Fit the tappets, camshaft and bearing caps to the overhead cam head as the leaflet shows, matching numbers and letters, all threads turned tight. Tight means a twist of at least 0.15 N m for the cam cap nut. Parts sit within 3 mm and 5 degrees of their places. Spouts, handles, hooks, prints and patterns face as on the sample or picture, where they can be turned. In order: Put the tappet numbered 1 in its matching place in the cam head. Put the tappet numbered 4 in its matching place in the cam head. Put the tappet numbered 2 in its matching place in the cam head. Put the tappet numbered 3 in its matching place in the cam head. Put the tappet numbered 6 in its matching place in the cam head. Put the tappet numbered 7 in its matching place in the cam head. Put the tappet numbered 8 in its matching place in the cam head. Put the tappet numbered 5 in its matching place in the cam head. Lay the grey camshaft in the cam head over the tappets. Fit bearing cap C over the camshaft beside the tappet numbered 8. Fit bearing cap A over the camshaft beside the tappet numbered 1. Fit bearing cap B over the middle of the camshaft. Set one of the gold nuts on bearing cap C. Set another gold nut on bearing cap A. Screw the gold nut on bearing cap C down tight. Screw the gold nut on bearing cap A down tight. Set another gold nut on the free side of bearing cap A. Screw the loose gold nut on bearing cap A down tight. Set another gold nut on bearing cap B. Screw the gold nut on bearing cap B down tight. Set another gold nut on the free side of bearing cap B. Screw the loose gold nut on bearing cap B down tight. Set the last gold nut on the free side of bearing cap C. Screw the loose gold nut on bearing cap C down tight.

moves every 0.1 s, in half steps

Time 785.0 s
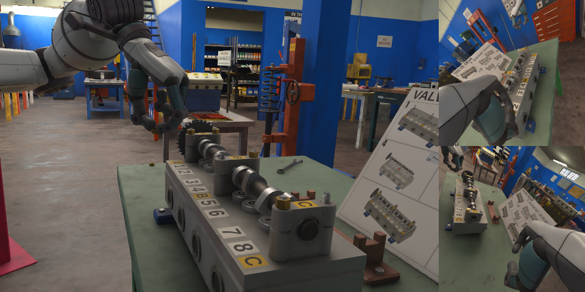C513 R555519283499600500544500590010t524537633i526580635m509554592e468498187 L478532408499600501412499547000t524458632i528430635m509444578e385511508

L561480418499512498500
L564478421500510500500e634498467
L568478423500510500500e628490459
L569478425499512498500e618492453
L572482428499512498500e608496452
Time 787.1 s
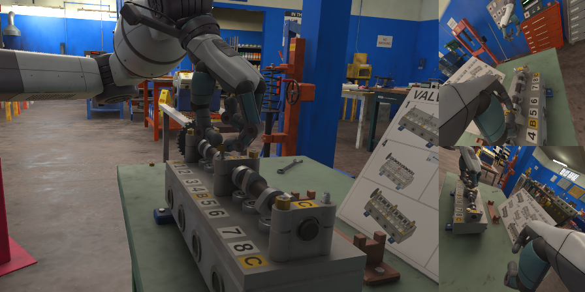C513 R555519283499600500544500590010t524537633i526580635m509554592e468498187 L506532379500600500420500560000t524458632i528430635m509444578e435514491

L500504500
L500504500
L500506500
hold
L500502500
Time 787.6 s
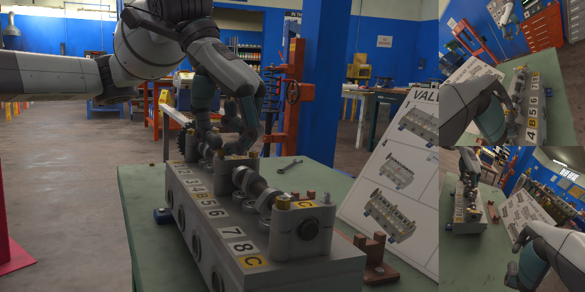C513 R555519283499600500544500590010t524537633i526580635m509554592e468498187 L506533379500600500420500560000t524457632i528430635m509444578e435514491

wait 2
L500502500t501498500i500503499
L500504500t500501500i500501500
Li500499500
L501504502
L505506509t500502500i500498500
L510506515i500498500
L508504511t500502500i500498500
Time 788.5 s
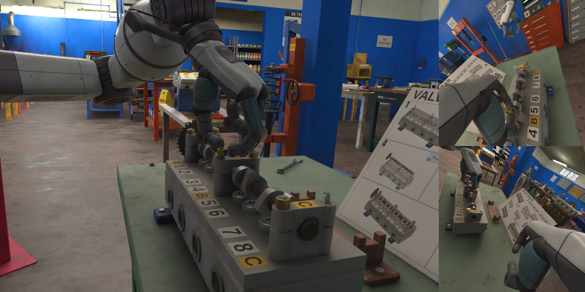C513 R555519283499600500544500590010t524537633i526580635m509554592e468498187 L507534381500600500420500560003t524460632i528427635m509444578e434515492

Lt500501500m500500501
L500498500t500499501i499497500m500501506
Li499498500m500500507
Lm500500507
Lm500500507
